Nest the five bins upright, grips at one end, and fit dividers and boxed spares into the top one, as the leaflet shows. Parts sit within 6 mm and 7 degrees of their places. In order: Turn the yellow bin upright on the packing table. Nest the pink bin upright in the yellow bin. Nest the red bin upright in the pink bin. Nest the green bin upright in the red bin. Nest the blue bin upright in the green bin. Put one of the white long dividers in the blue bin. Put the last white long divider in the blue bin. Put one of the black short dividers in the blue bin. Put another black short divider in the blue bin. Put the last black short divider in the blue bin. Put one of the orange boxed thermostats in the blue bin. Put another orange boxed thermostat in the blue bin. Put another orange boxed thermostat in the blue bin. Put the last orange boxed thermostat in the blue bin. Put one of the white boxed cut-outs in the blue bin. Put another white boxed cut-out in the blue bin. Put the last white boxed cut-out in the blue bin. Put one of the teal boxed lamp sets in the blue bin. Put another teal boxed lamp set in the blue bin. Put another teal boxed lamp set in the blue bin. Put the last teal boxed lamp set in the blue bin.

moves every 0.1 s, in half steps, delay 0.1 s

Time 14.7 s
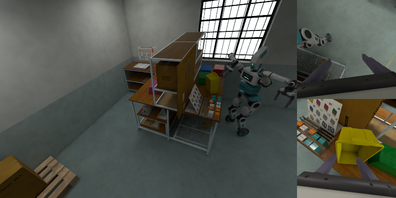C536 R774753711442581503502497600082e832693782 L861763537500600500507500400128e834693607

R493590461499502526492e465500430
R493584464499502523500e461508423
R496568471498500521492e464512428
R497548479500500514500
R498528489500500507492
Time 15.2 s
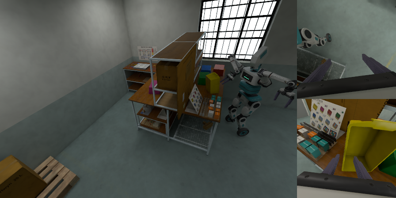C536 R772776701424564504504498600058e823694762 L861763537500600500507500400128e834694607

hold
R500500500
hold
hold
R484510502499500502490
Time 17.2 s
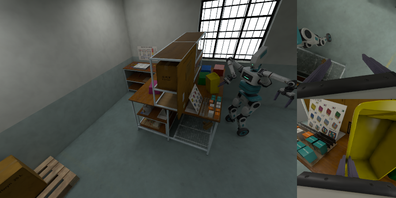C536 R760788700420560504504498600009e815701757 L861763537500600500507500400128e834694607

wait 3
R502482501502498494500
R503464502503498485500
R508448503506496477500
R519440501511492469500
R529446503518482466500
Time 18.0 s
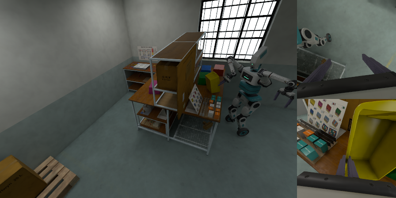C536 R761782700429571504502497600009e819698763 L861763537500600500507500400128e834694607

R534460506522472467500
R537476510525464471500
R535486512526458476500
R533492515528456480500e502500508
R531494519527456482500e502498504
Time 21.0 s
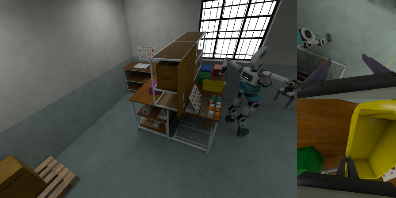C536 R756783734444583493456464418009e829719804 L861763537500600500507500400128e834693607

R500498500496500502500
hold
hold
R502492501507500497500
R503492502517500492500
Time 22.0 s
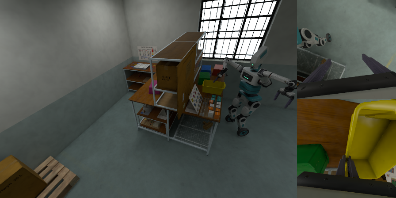C536 R757788734453587511454487412009e822715793 L861763537500600500507500400128e834693607

R501530498
R501522498
R501520498
hold
R500502500
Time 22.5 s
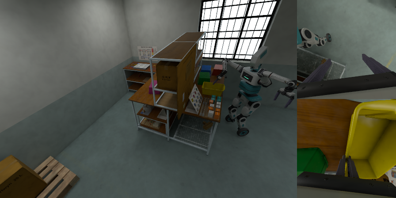C536 R757797735453587511454486412009e820718793 L861763537500600500507500400128e834693607

R500498500499500502500
hold
R500498500502500501529
hold
R501500503500500500500
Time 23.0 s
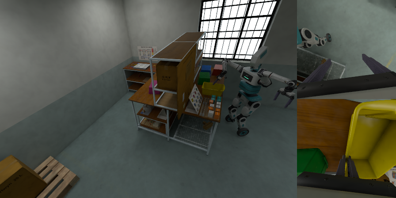C536 R757798735453588511454487412009e819718793 L861763537500600500507500400128e834693607

hold
hold
hold
R501498498
R506484499
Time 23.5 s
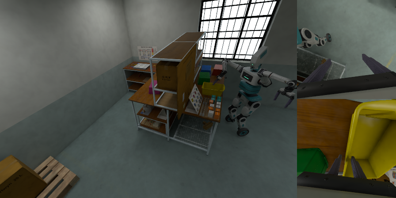C536 R757798735453588511454487412038e819718793 L861763537500600500507500400128e834693607

R511468498
R517452497
R522438496
R530434501
R538436511e535472516
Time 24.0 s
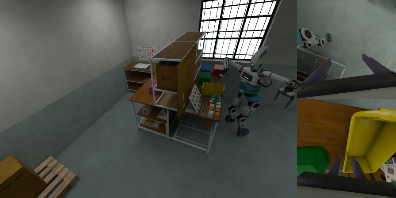C536 R762785734453587511454486412038e823714794 L861763537500600500507500400128e834693607

R546444521
R548454525
R537466520
R524478514
R512490508
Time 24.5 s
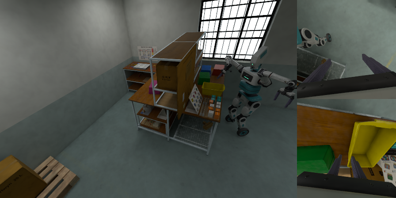C536 R773772740453587511454486412038e833710801 L861763537500600500507500400128e834694607

hold
hold
hold
hold
Le520480506
Le538462511
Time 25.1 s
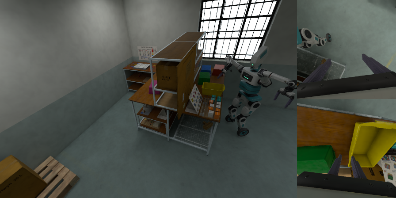C536 R774771740453588511454487412038e834710802 L861763537500600500507500400128e834694607

Le547460513
Le549462509
Le550466508
L496500502500502500500e547470510
L485500514499510502500e525480520
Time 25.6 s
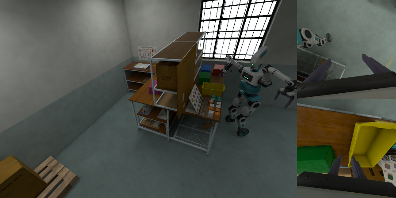C536 R774772740453588511454487412038e834710802 L861763537500600500507500400128e847683610

L468502529497518505500e508488534
L449506547497528508500e503488553
L433506563496540509500e507486565
L417506579495550511500e512486578
L406508589495556514500e520488581
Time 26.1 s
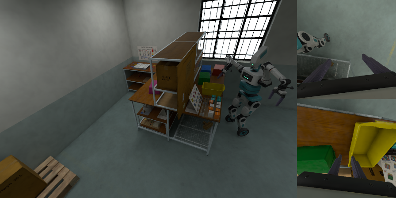C536 R774771740453588511454487412038e834710802 L847764549493600498479497402128e851679622

L401510592493558514500e524492579
L401510592492558516500e524496575
L401508592490558515500e524500567
L401508592488556514500e526502561
L403508594488556514500e532500548
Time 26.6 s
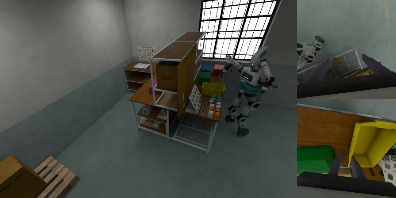C536 R774771740453588511454487412038e834710802 L820767575479598496432483429128e856677644

L407508587488554514500e540494527
L421504574488546514500e538490509
L435502560492536512500e527492504
L454502543494526508500e512498501
L470502526497516505500
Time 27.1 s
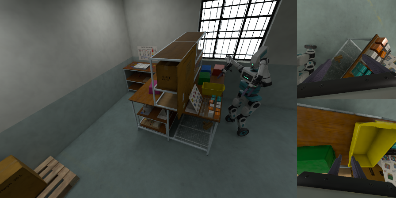C536 R774771740453588511454487412038e834710802 L799769596468595497411469466128e864677652

R500500500 L485500512
hold
L500500500502500501500
hold
B499500502
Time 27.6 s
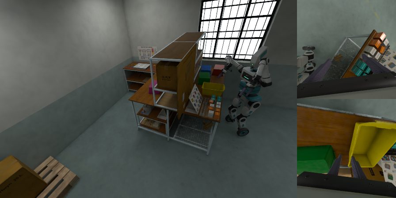C536 R774771740453588511454487412038e834710802 L796769598466594497410467471128e865677652

B495500510
B488500523
L504498498 B480499538
R502498497 B474499550
B469498560
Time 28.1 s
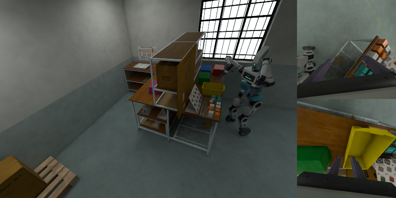C536 R776772730452588507462487409038e831710798 L811769591467594495413467463128e872677651

L501500498 B465498566
B464498570
B464498570
B466498567
R500500500 B469498561
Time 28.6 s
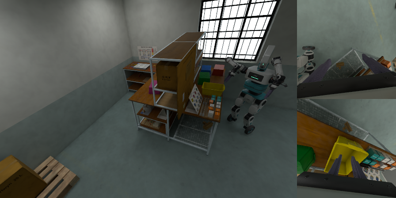C536 R789772702452588495487487402038e824710782 L859769576469594486426467442128e902677650

B473498552
B479499541
B486500528
R497502501 L496502499 B494500513
R496502502 L494502501 B501500505
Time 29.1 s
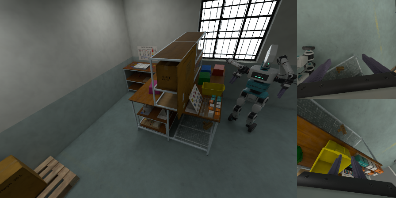C536 R801771687453587487503487401038e822710770 L890769574471594481436467430128e923677655

B509500506
B518500514
B526500521
R498502496 B533501528
L499500497 B539502534
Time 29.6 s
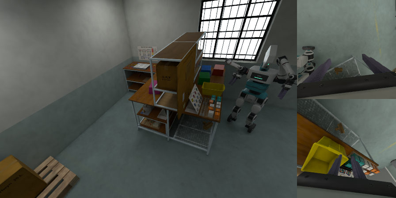C536 R794771676454587484508487401038e813710762 L889769568473594480440467427128e919677651

B546502539
L501502498 B552502543
R498502496 B557502547
B560503551
R501500498 B564503554
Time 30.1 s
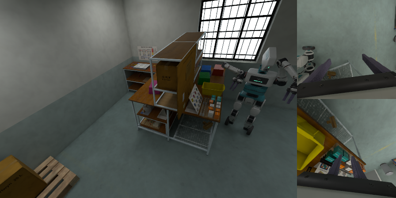C536 R778772636458588477524487404038e784710727 L889769546476594475453467418128e906677634

B566503556
B568504557
B568504557
B568504557
L503500499 B566503556
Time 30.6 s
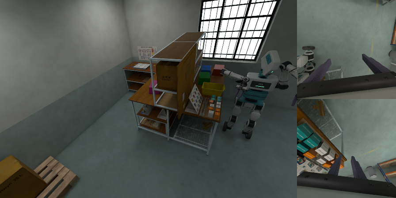C536 R767772580464588468545487412038e754710671 L896769517482594471472467410128e893677607

B563503554
B560503551
B556503547
B551502543
B546501538
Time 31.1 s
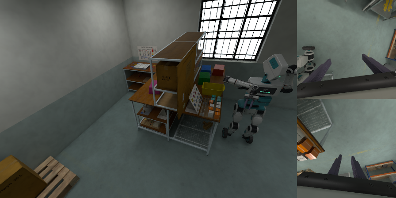C536 R768772529471588462562487422038e737710614 L907769492488594468490467406128e886677579

B539501532
L499500502 B532501527
R501498503 B524501521
B516500514
R499498504 L499498502 B508500507
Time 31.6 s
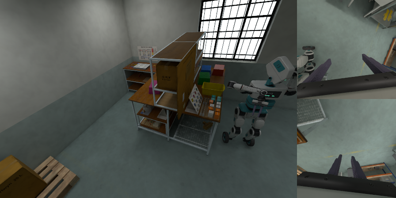C536 R773772502475588459570487429038e733710579 L915769480492594467501467406128e885677563

B503500501
B504500498
R500500500 B508500496
B512500494
B516499492
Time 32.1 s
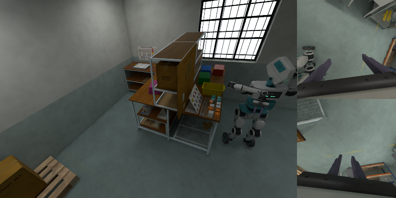C536 R772771499475587459570487429038e732710575 L914769477492594467500467406128e884677559

B521499490
B524500488
B528500486
B531500484
B535499482
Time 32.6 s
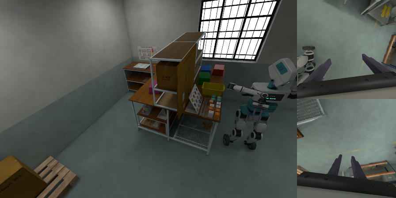C536 R764771490473588460566487426038e728710569 L905769461490594467496467406128e879677547

B538499481
B542499479
R498500499 L498500499 B545499477
B548499475
B551499474
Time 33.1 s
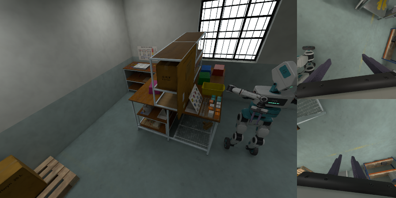C536 R749771476470588462560487421038e720710558 L887769436488594468488467406128e869677524

B554499473
B557499471
B559498470
B561498469
R499502502 B563498467
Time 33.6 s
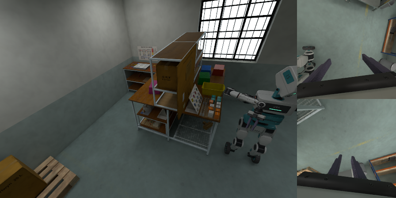C536 R727771458466588466551487415038e707710543 L860769403484594470478467408128e852677493

B565498466
B567498466
B569498465
L498500499 B571498464
B571498464
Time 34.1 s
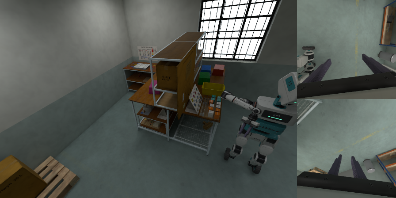C536 R698772441462588471539487409038e690710528 L822769368480594472466467412128e827677459

B572497463
B573497463
L499500502 B573497463
B573498463
B573498462
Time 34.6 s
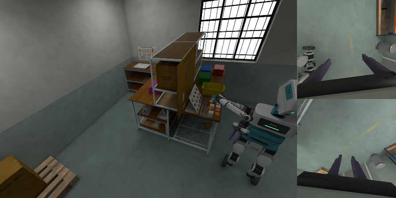C536 R665772427458588477525487404038e669710514 L776769337477594476453467418128e794677426

B573498462
B573497463
B573497463
B571498464
B570498464
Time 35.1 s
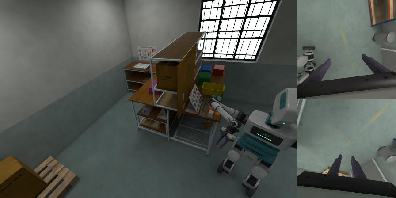C536 R629772417455588483511487402038e647710503 L727769312473594479442467426128e757677398

B569498465
B567498466
B566498467
B564498467
B562498468
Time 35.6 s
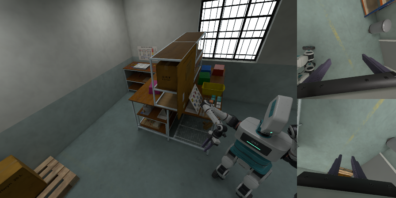C536 R596772413453588489498487401038e624710496 L678769296471594483432467434128e720677376

B559498470
B557498471
B554499472
B551499474
B548499475
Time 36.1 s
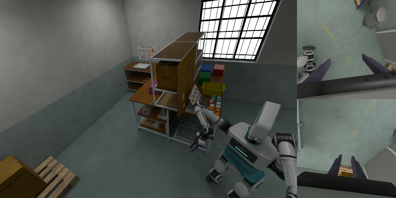C536 R567772414452588495486487402038e604710492 L635769287469594486425467442128e685677362

B545499477
B542499479
B539499480
B536500482
R501498498 L503500499 B532500484
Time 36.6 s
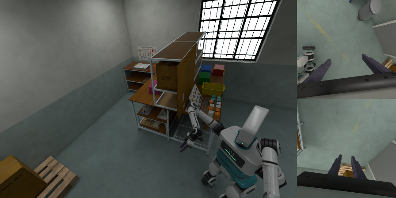C536 R546772416452588499478487403038e589710491 L603769284468594489421467449128e658677355

R501498498 B528500486
B524499487
B520499489
B516500492
B512500494
